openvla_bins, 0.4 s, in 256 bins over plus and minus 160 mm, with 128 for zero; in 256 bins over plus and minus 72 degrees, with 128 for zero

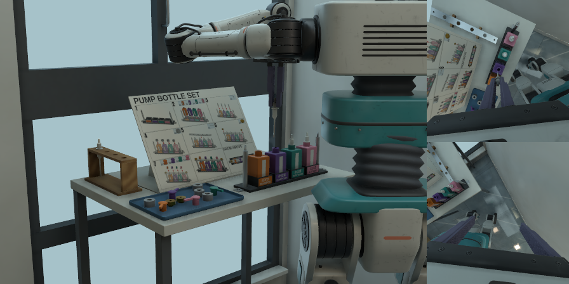R 611 -290 1579, 0 98 21, 100 0 0, 128. L 183 -117 1617, -1 98 20, 93 8 -35, 12. Base. Camera 465, 0 -98 -21

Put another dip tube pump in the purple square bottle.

128 128 128 128 128 128 255 130 138 131 128 128 128 1 128 128 128
